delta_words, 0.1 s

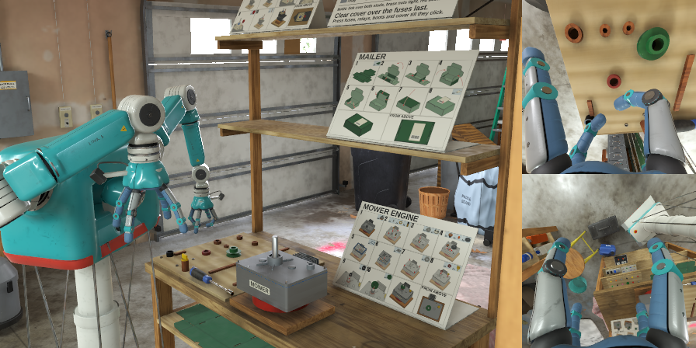R -220 307 981, 1 100 1, 32 -1 95, 126, tips 0 -73 123, 72 0 123, 0 72 123, -72 0 123. L -235 630 1972, 0 100 -1, 99 0 -17, 20, tips 0 18 111, 96 0 109, 0 -15 111, -96 0 109. Base. Camera 751, 0 21 98, 100 2 0

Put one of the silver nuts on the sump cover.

R right 0i500500500r500500500 L left 59 down 2 cw 1 open 1t500499500i500500500m500498501r499500500 B500500500
